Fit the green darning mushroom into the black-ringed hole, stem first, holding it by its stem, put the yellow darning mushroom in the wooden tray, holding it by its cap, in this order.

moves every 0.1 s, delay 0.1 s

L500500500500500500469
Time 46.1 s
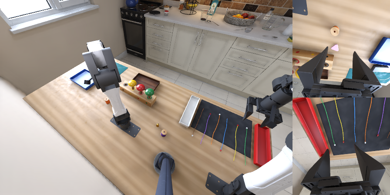C553 R637628311499600499416499554075 L429629374499600501416499554075

L506500498498501501500
L515499495495503504500
L528497493492507507500
L541495492491511510500
L550492492493515512500
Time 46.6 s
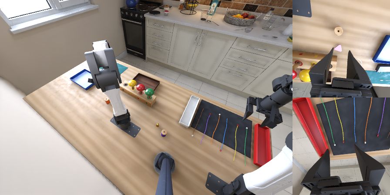C553 R637628311499600499416499554075 L436628374493600494419498559044

L555490492496517513500
L557489491500519513500
L558490489503521513500
L557490487506523511500
L557490486508526510500
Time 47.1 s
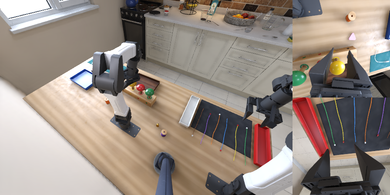C553 R637628311499600499416499554075 L464625371473596498443486581044

L555490484511529509500
L554491481512532508500
L553493479511536510500
L553495477510540513500
L549501476508542517500
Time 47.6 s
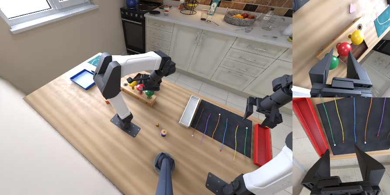C553 R637628311499600499416499554075 L492621364469590530493466594044

L543507476506543521500
L534514478504542526500
L527520480502540529500
L520524483501536530500
L514525487501531530500
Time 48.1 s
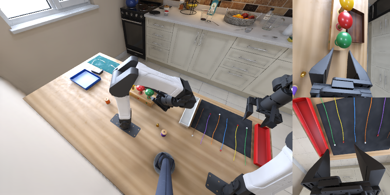C553 R637628311499600499416499554075 L510627354469577556564472572044

L508521491501524526500
L504516495501517520500
L502510498501511513500
L502506500501507507500
L501503501501504504500
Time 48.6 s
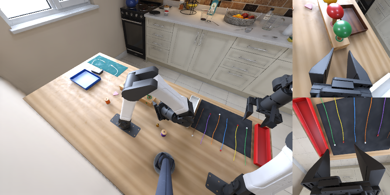C553 R637628311499600499416499554075 L513634350465566566587496549044

hold
hold
L494505508499501501500
L488509516
L483512522498501501500
L483512525497501500500
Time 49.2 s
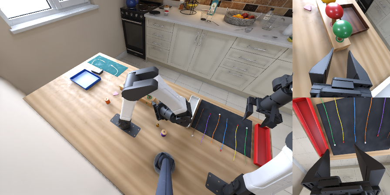C553 R637628311499600499416499554075 L511636352464566566588500548044

L486511524
L489509521
L492508518
L493507516
L495504512
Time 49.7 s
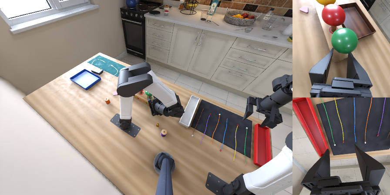C553 R637628311499600499416499554075 L505642362464568564588501548044

L497501508
hold
L499499503
hold
hold
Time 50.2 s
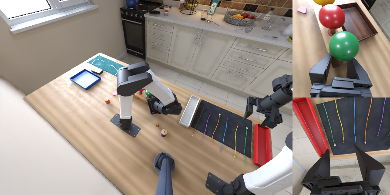C553 R637628311499600499416499554075 L503644365464568564588502548044

L499497502502501500460
L499497502502501500460
L499498502501500499460
L500498502501500499481
hold
hold
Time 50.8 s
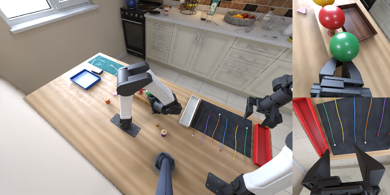C553 R637628311499600499416499554075 L503644365464568564588501548016

L500487502
L500476502
L501466502
L502463502
L500464500500497497500
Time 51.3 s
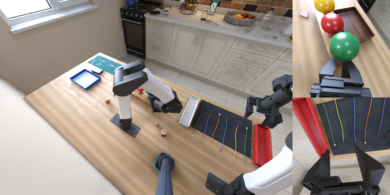C553 R637628311499600499416499554075 L503638365464568564588501548017

L498469498498493493500
L493477496495483484500
L489484494493473476500
L484490491490465472500
L481494488489460472500
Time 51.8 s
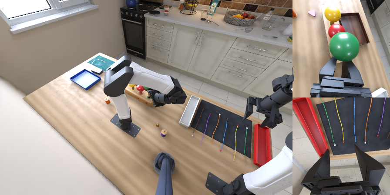C553 R637628311499600499416499554075 L501627364465577553577491564017

L477497487488457474500
L476498487488455477500
L476499488489453481500
L476501490490452484500
L477503493490451487500
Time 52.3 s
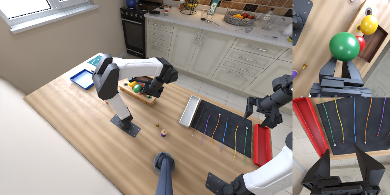C553 R637628311499600499416499554075 L491627358475596515512488599017

L478503495491450489500
L479502499493450490500
L480500502494449491500
L480500507495449491500
L481499511496449492500
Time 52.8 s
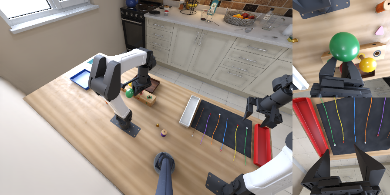C553 R637628311499600499416499554075 L480629357492599488436504577017

L481499515497449492500
L482498518497449492500
L482496520498449492500
L482495521497449492500
L482493523497448490500
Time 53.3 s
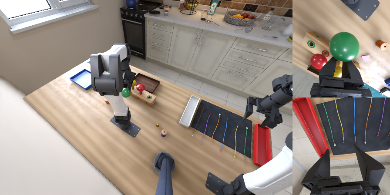C553 R637628311499600499416499554075 L471629364517598487402517505017

L482493525496449489500
L483493527495450487500
L484493529494451484500
L486492531493452480500
L487491533491454477500
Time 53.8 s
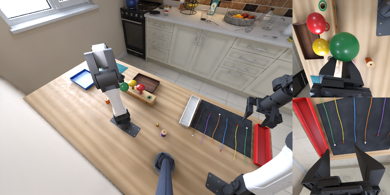C553 R637628311499600499416499554075 L463627374539592502434530431017

L490493532489456474500
L493495530487458470500
L494494529487461467500
L495495528487464464500
L495497524487470466500
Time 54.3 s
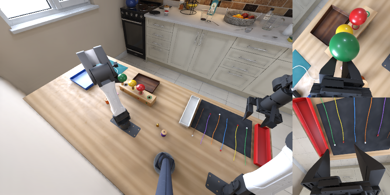C553 R637628311499600499416499554075 L459624388565572524507526404017

L496499520489476470500
L497504513493485479500
L498508507497492488500
L499508503499496494500
L499505501499497496500
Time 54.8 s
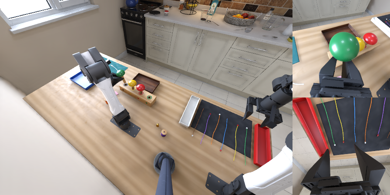C553 R637628311499600499416499554075 L457624396578549539543503410017

hold
hold
hold
L500507503499497497500
L500513504499497496500
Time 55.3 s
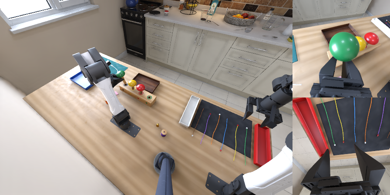C553 R637628311499600499416499554075 L457626396578548539544502410017

L499515503
L498512502
L497510500499499499500
L496510498499500502500
L498510499498500505500
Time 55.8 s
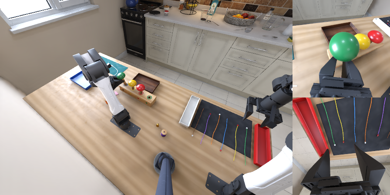C553 R637628311499600499416499554075 L457631396579547540545500411017

L501509499497500507500
L502509500497500509500
L502507500498501510500
L500505499498501508500
L499504499
